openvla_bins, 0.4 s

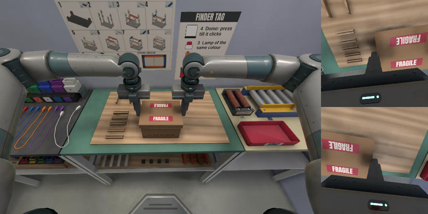R 114 30 620, 0 67 74, 100 0 0, 0. L -110 30 621, 0 67 74, 100 0 1, 0. Base. Head 0 48. Camera 616, 0 -67 -74

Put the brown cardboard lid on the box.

128 131 131 128 128 128 1 128 131 130 128 128 128 0 128 128 128 128 128
